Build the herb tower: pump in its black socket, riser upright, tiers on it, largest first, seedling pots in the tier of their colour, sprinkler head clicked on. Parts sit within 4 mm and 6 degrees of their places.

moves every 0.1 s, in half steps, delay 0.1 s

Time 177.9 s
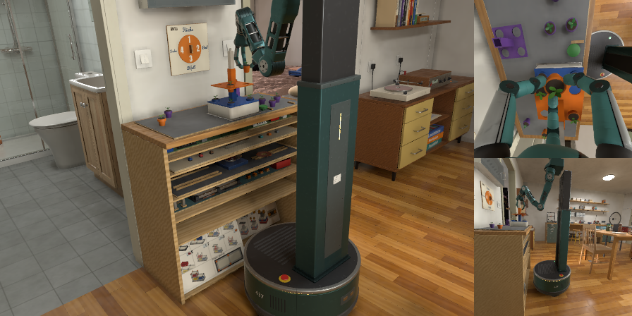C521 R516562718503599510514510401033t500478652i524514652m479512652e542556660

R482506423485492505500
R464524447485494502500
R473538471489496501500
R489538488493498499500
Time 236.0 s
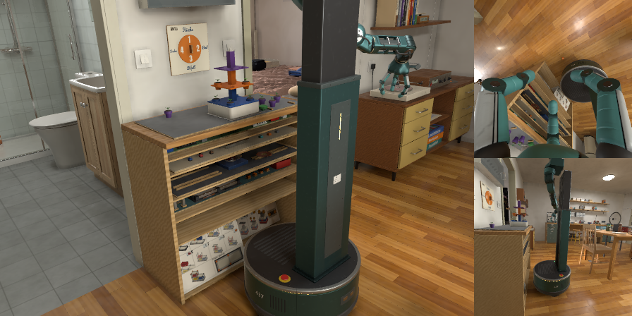C521 R682596698490598519463514408068t500458653i536521653m463521653e619528656

hold
hold
B496500500
B484500500
B468500500
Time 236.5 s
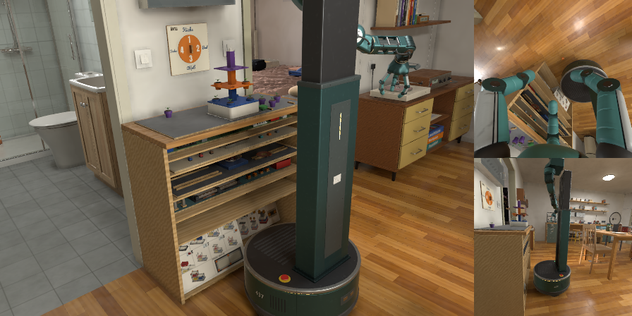C521 R682597698490598518463514408068t500458653i536521653m463521653e620529655

B453500501
B446500501
B445500501
B452500500
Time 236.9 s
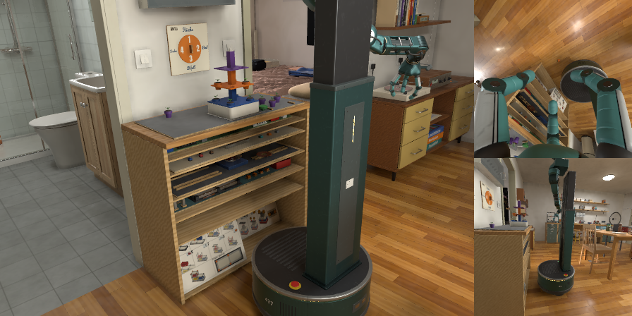C521 R693597685490598518463514408068t500458653i536521653m463521653e629529643

B464500500
B482500500
hold
hold
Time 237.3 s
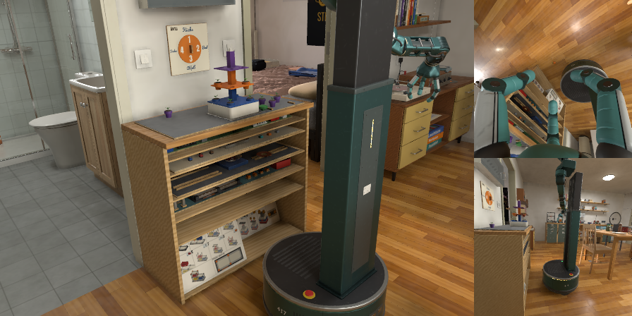C521 R703597673490598519463514408068t500458653i536521653m463521653e639528631

hold
hold
hold
hold
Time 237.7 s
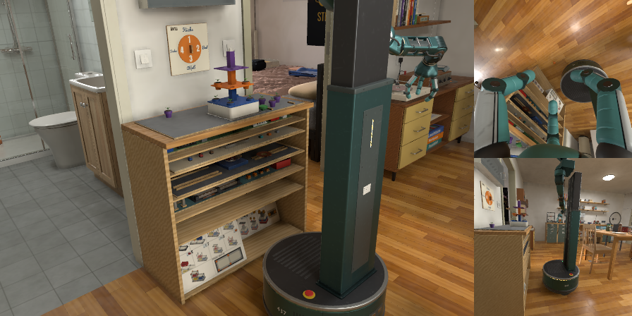C521 R702597674490598518463514408068t500458653i536521653m463521653e639529632

hold
hold
hold
hold
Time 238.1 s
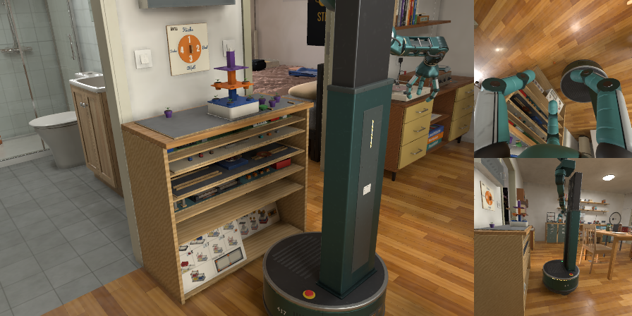C521 R702597674490598519463514408068t500458653i536521653m463521653e639529632

R493502502500488497500
R485506505498476493500
R475512510498462490500
R468514512496452489500
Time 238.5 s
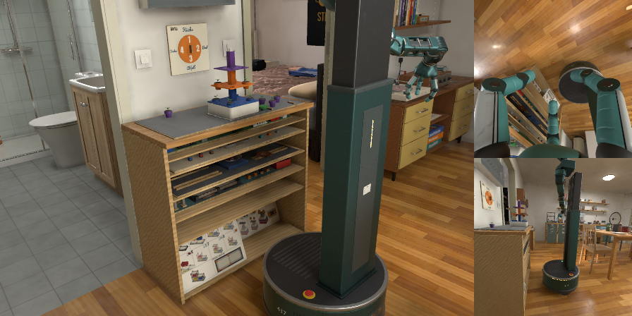C521 R701597674491598517474514404068t500458653i536521653m463521653e638529632

R461516514498442487500
R458518514499436486500
R457520515499434486500
R457518515499434486500
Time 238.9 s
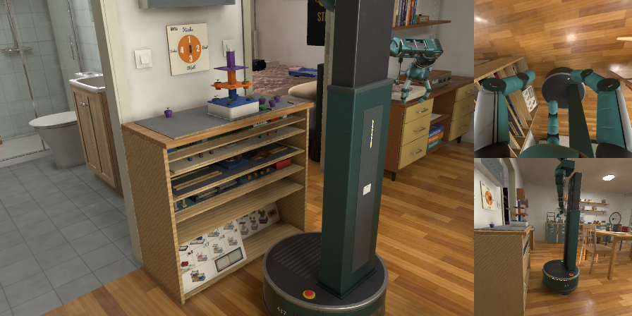C521 R694600677494599513511513402068t500458653i536521653m463521653e638529634

R457518515501434487500
R457518515502432486500
R458518514502432486500
R458518514503434487500
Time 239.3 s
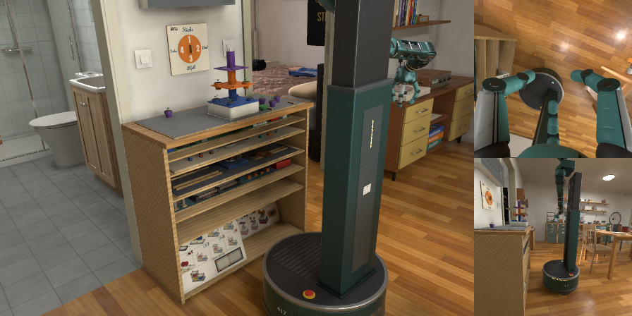C521 R684605680500599512562509422068t500458653i536521653m463521653e635530639

R458518514504434490500
R457518515504432490500
R457516515504432490500
R458516514504434490500
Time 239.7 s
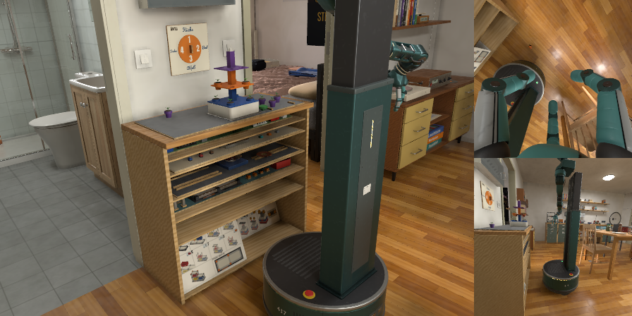C521 R676609683502599515591504460068t500458653i536521653m463521653e633531643

R458516514505434491500
R458516514505432491500
R457516513504432493500
R457516515504432493500
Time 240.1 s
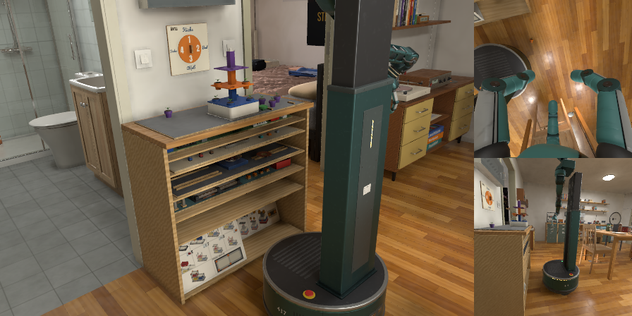C521 R667612686501598519600498507068t500458653i536521653m463521653e630532647

R457516515505432494500
R460514515505432494500
R460514512505434494500
R458514514504432495500
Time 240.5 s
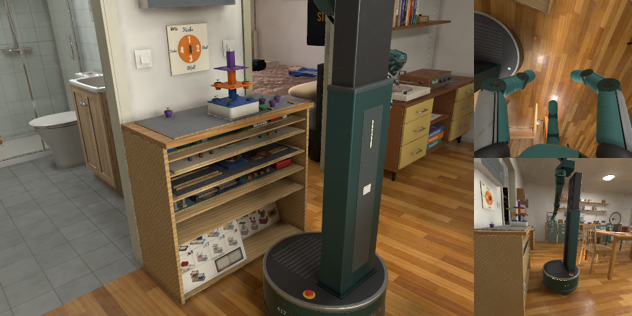C521 R658615689495598521585493553068t500458653i536521653m463521653e625534652

R458514514504432495500
R461512517504432495500
R460514515503432497500
R458512514503432497500
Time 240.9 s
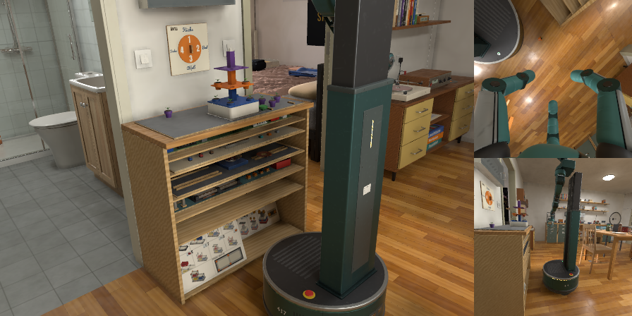C521 R650618692488597520550488586068t500458653i536521653m463521653e619536656

R458512514503432497500
R458512514503430497500
R460510515501430498500
R458512514501430498500
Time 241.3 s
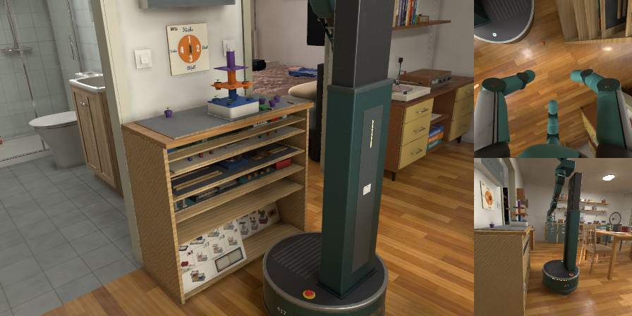C521 R641621695481597514503486599068t500458653i536521653m463521653e611539658

R460510515501432498500
R461510514501432498500
R461510514500432500500
R460510512498430499500
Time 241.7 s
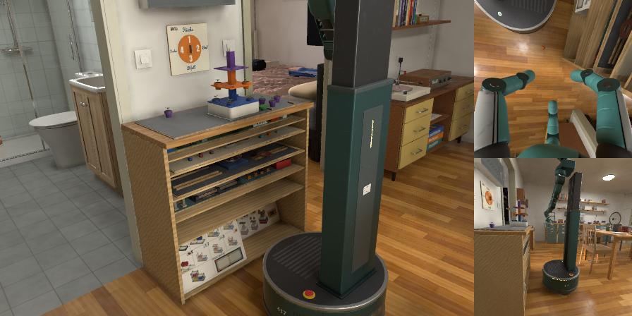C521 R633623698477597504455486588068t500458653i536521653m463521653e603542659

R458510514500430497500
R458508514500430497500
R458508514498430499500
R460508512497430497500
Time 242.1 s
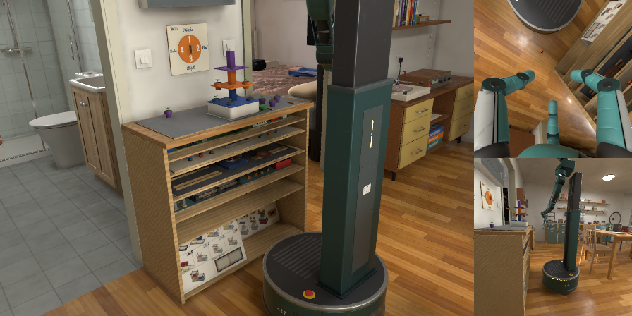C521 R624625700480598492418487556068t500458653i536521653m463521653e594546657

R460508512497430497500
R460508512497432497500
R463508512500438497500
R467506511500444497500
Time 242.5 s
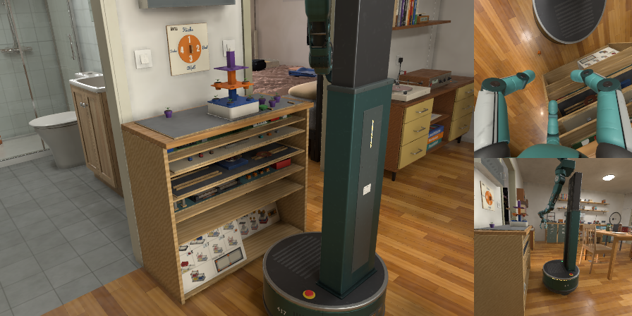C521 R616626703488598481401490510068t500458653i536521653m463521653e586550654

R472506507498454499500
R479504506498464499500
R487502502500480497500
hold
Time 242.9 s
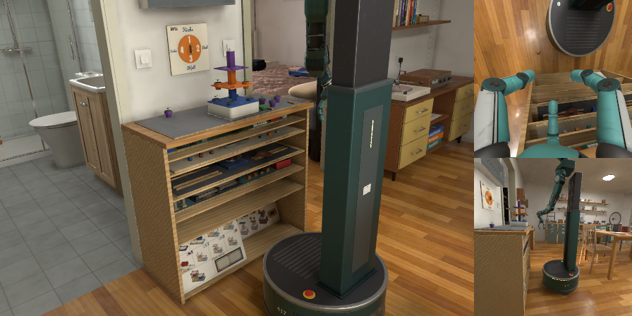C521 R611628704496597478403491479068t500458653i536521653m463521653e583551651

hold
hold
R500502500
R500506500
R500512500e502512501
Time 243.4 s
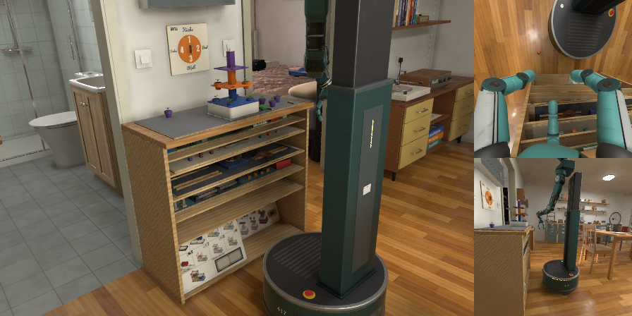C521 R611628704497598478403492478068t500458653i536521653m463521653e583551651

R500520500e500524500
R500528500e500532500
R500532500e500534500
R500538500e500538500
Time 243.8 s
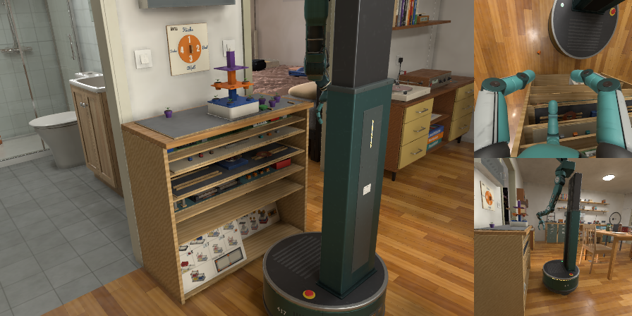C521 R611633704497598478403492479068t500458653i536521653m463521653e583557651

R500544500e502540501
R500550500e502540504
R500548500e502540504
R500546500e502542501
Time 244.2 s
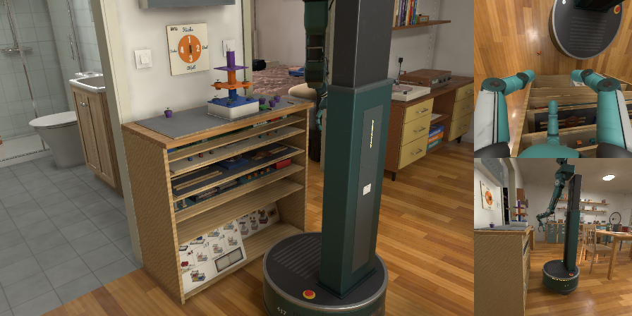C521 R611642704497598478403492479068t500458653i536521653m463521653e583565651

R500540500e500544500
R500542500e500542500
R500540500e500542500
R500542500e500542500
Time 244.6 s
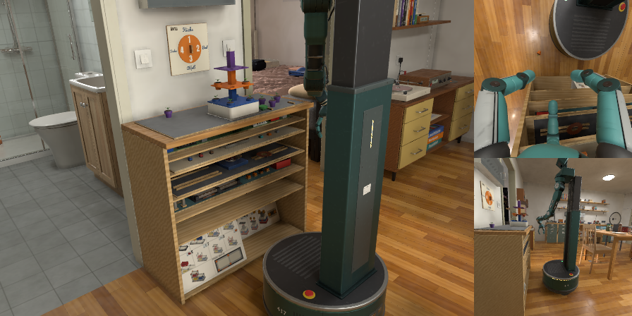C521 R611650704497598478403492479068t500458653i536521653m463521653e583572651

R500542500e500542500
R500542500e500542500
R500540500e500542500
R500538500e500542500
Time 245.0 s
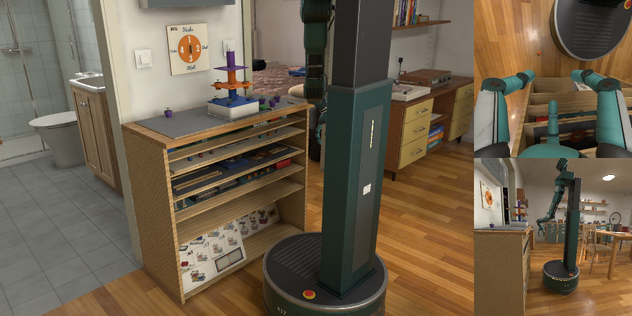C521 R611660704497598478403492479068t500458653i536521653m463521653e583583651

R500542500e500542500
R500544500e500544500
R500542500e500544500
R500540500e500544500
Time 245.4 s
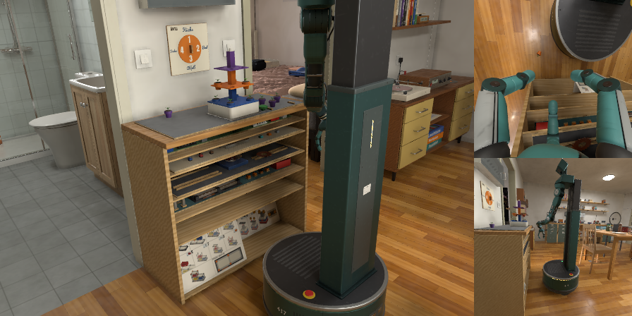C521 R611668704497598478403492479068t500458653i536521653m463521653e583589651

R500544500e500542500
R500544500e502542501
R500542500e500542500
R500542500e500542500
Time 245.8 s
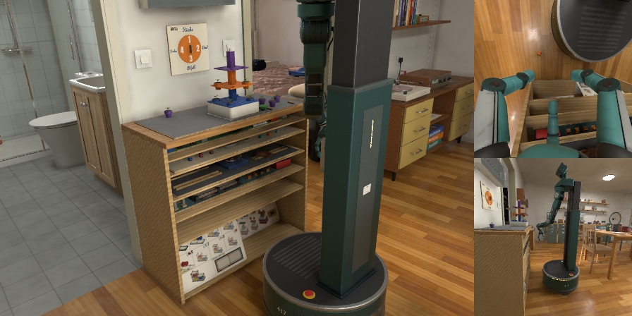C521 R611678704497598478403492479068t500458653i536521653m463521653e583600651

R500542500e500542500
R500542500e500542500
R500540500e500542500
R500540500e500542500
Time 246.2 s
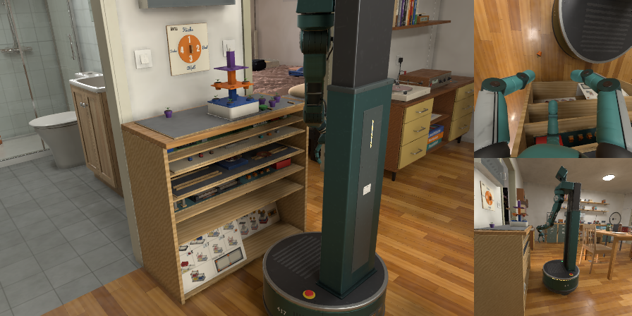C521 R611686704497598478403492479068t500458653i536521653m463521653e583609651

R500540500e500542500
R500542500e500542500
R500542500e500542500
R500540500e500542500
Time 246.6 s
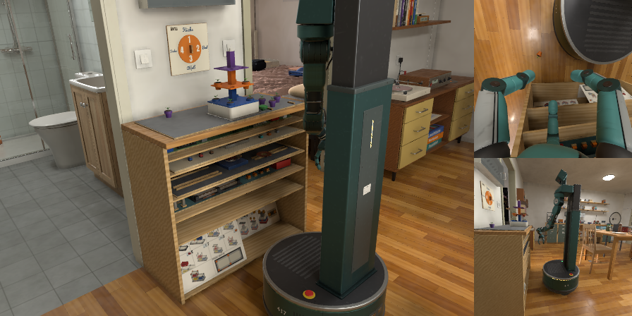C521 R611695704497598478403492479068t500458653i536521653m463521653e583618651

R500540500e500542500
R498542499e500542500
R498540499e500542500
R500540500e500542500
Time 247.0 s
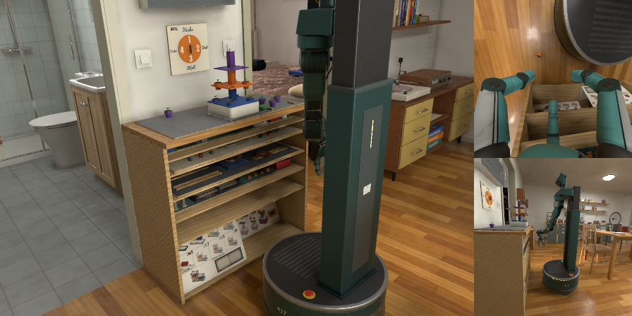C521 R611702704497598478403492479068t500458653i536521653m463521653e583624651

R500542500e500542500
R500544500e502542501
R500542500e502542501
R500540500e500542500
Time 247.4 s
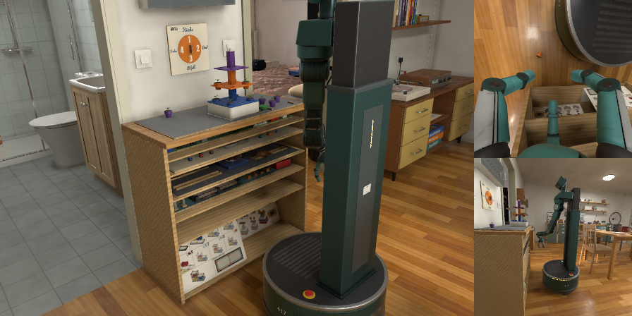C521 R611712704497598478403492479068t500458653i536521653m463521653e583635651

R500540500e500542500
R500540500e500542500
R500540500e500542500
R500538500e500542500
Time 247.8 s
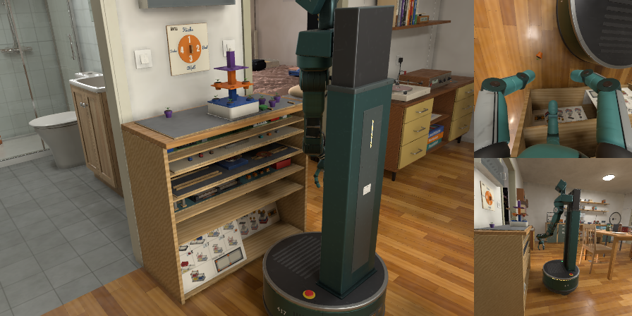C521 R611720704497598478403492479068t500458653i536521653m463521653e583644651

R500532500e500544497
R500524500e500538497
R500518500e500524497
R500512500e500510500
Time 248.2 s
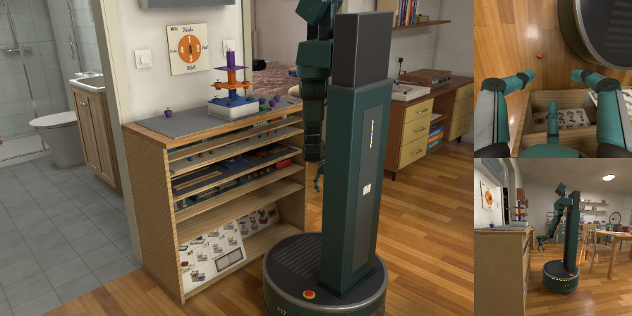C521 R611726704497598478403492479068t500458653i536521653m463521653e583651651

hold
hold
hold
hold
R500506500e500506500
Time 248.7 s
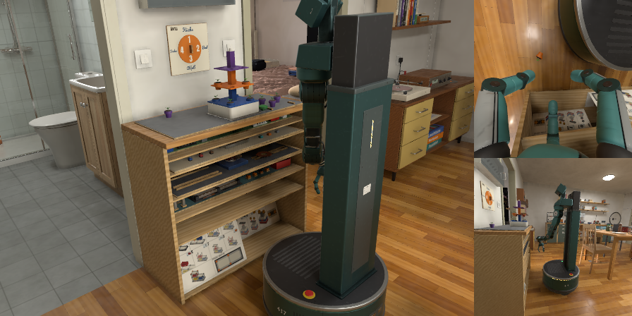C521 R611728704497598478403492479068t500458653i536521653m463521653e583651651

R500514500e500514500
R500522500e500524500
R500530500e500532500
R500538500e500540500
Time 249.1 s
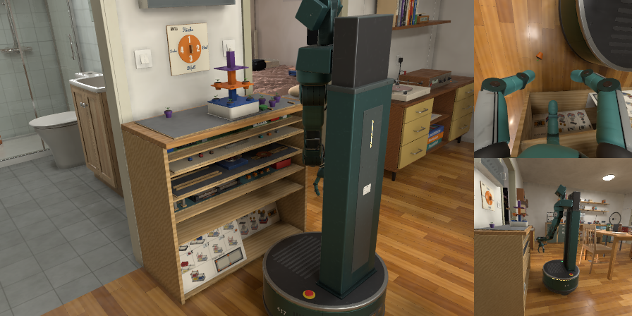C521 R611732704497598478403492479068t500458653i536521653m463521653e583656651

R500546500e502542501
R500554500e502542504
R500554500e502542504
R498546499e502542501
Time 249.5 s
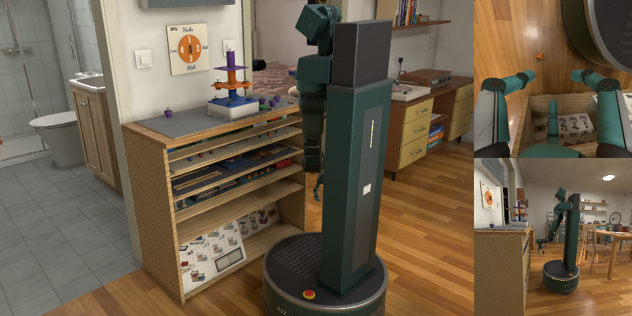C521 R611742704497598478403492479068t500458653i536521653m463521653e583664651

R499542502e500542500
R500542500e500542500
R500544500e502542501
R500540500e500542500
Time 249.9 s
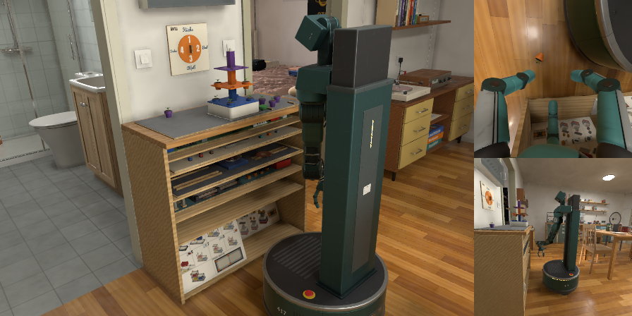C521 R611750704497598478403492479068t500458653i536521653m463521653e583671651

R500540500e500542500
R500538500e500542500
R500544500e500542500
R500544500e500544500
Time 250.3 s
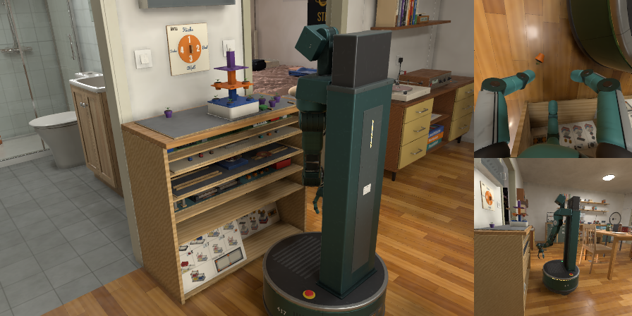C521 R611760704497598478403492479068t500458653i536521653m463521653e583682651

R500546500e500544500
R500542500e500544500
R500540500e500544500
R500542500e500544500
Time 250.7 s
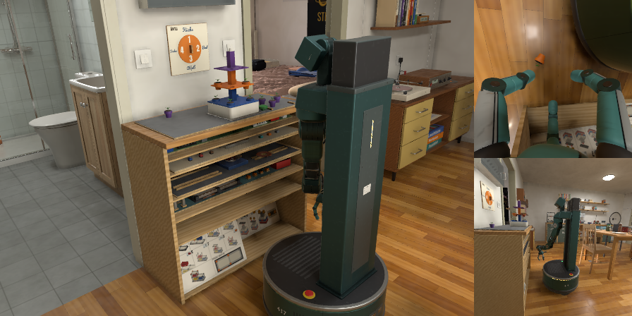C521 R611769704497598478403492479068t500458653i536521653m463521653e583691651

R500544500e500544500
R500544500e500544500
R500542500e500544500
R500542500e500542500
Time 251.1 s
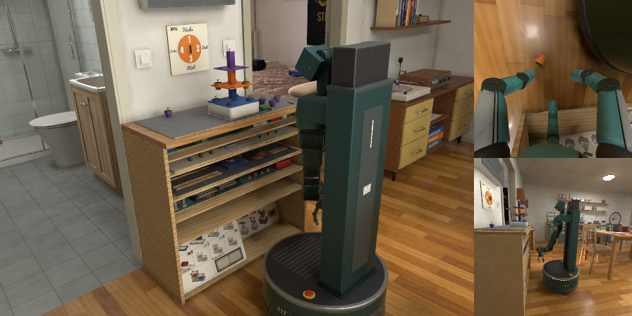C521 R611778704497598478403492479068t500458653i536521653m463521653e583700651

R500544500e500542500
R500544500e500542500
R500542500e500542500
R500540500e500542500
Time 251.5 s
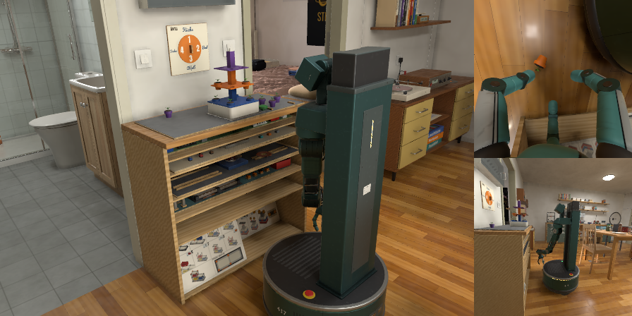C521 R611787704497598478403492479068t500458653i536521653m463521653e583708651

R500540500e500542500
R500542500e500542500
R500542500e500542500
R500540500e500542500
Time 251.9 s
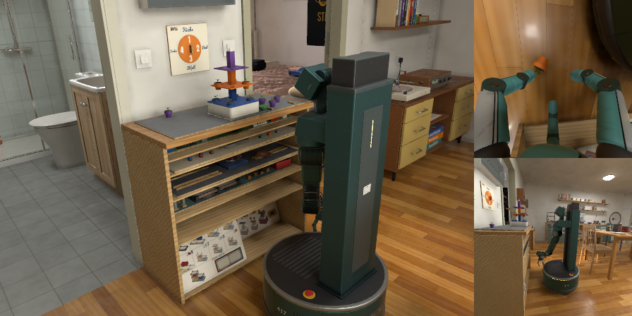C521 R611794704497598478403492479068t500458653i536521653m463521653e583715651

R500538500e500542500
R500534500e500544497
R500526500e498540496
R500516500e500526497
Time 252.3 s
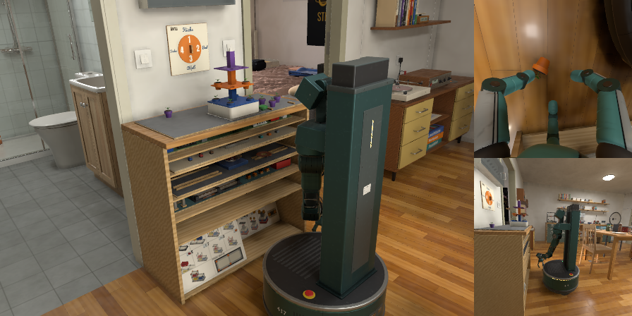C521 R611802704497598478403492478068t500458653i536521653m463521653e583724651

R498508499e500510500
hold
hold
hold
hold
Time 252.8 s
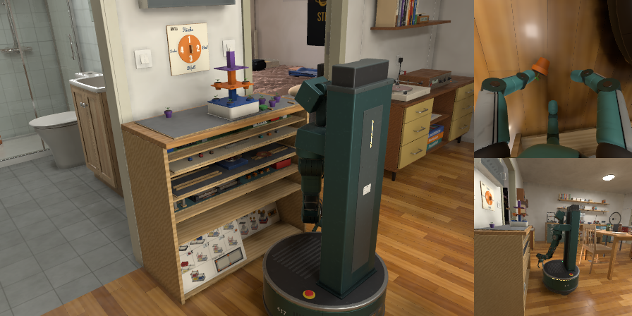C521 R611803704497598478403492479068t500458653i536521653m463521653e583727651

Rt500487500i493496501m507496501
Ri495497502m505497502
Ri495497502m505497502
Ri495497502m505497502
Ri494496501m506496501
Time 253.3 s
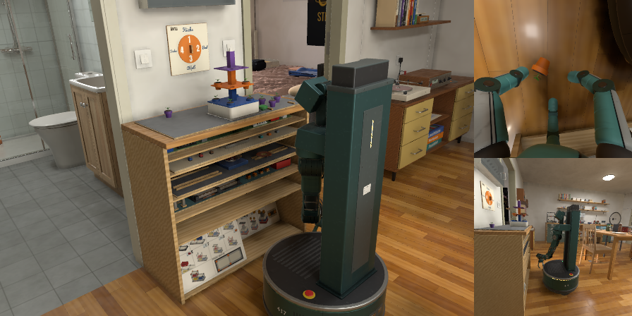C521 R611803704497598478403492479069t500445653i531518655m468519655e583727651

Ri493496500m508496500
Ri491495499m509495499
Ri491495499m509495499
Ri491495498m509495498
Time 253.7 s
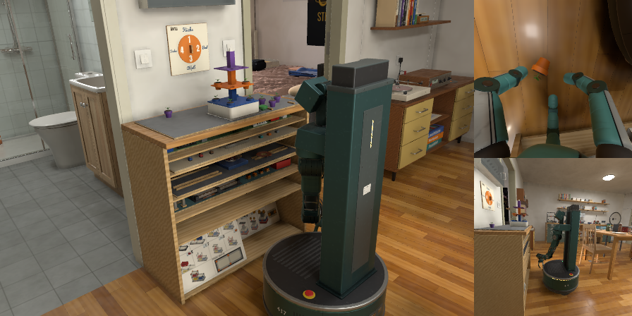C521 R611803704497598478403492479056t500445653i523513655m477513655e583727651

Ri491495498m509495498
Rm507496498
hold
R500502500
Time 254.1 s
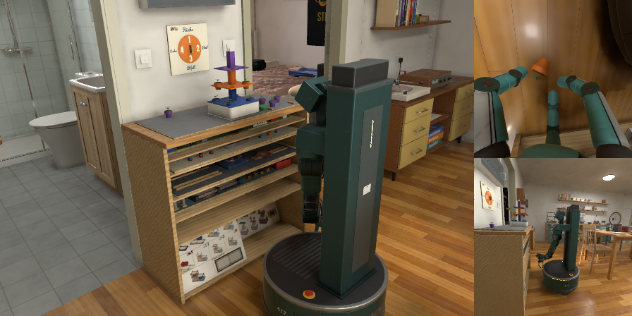C521 R611803704497598478403492479041t500445653i513508653m486508653e583727651

R501516498499498502500
R503532500
R503542497
R501542498
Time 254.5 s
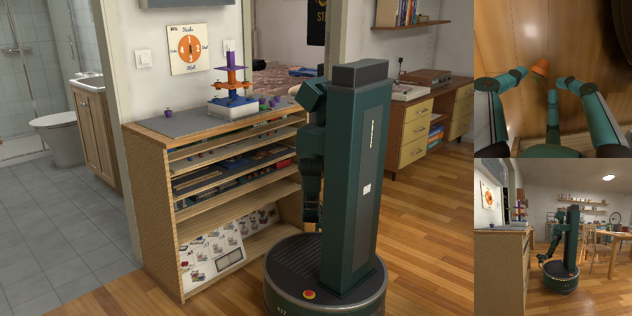C521 R611808704496597477403491478040t500445653i513507653m487507653e583726653

R501540498
R502534501
R500526500
R499516502
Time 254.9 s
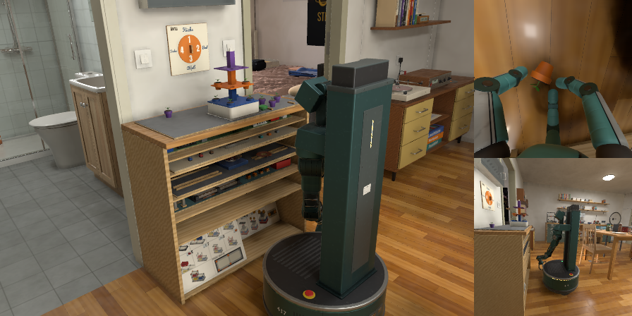C521 R612815704496597477403491478040t500445653i512507653m487507653e585723658

R500508500
hold
hold
hold
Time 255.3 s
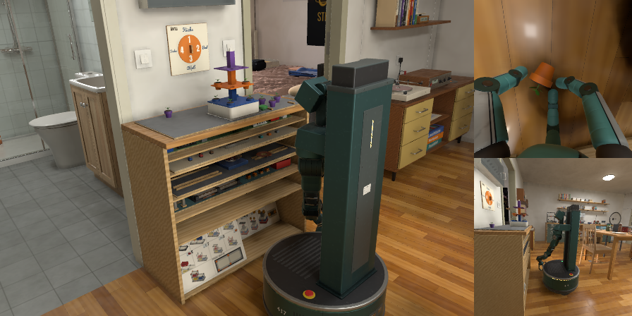C521 R612817704496597478403491478040t500445653i512507653m487507653e585723659

Rt500510500i494496497m506496497
hold
Rt500509500i494496497m506497497
Rt500506500i494497497m505497498
Rt500509499i494496496m505497497
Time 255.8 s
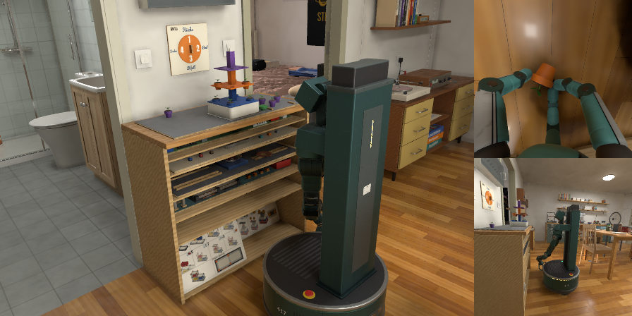C521 R612817704496597478403491478026t500453653i508504651m493504650e585723659

Rt500510499
Rt500511498m505497497
hold
Rt500511498i495497497
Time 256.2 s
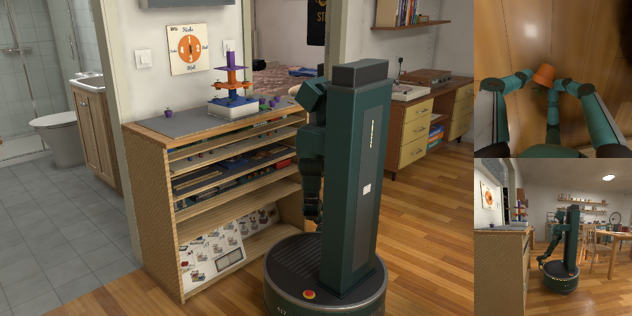C521 R612817704496597478403491478025t500455653i508504650m493504650e585723659

hold
hold
R500492500
R500480500
R500466500
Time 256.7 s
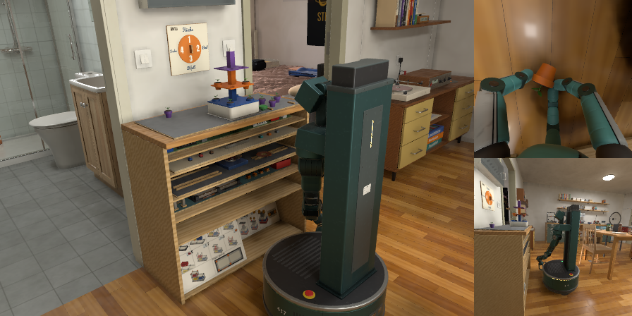C521 R612816704496597478403491478025t500455653i508505651m493504650e584724657

R500456500
R500450500
R500452500
R498462499
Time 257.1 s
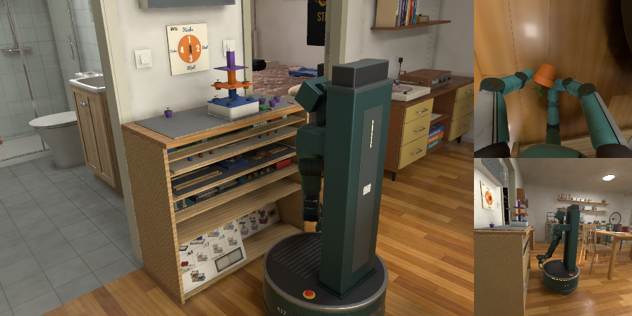C521 R612807704497597478403492478025t500455653i508505651m493504650e583727651

R500474500
R500486500
hold
hold
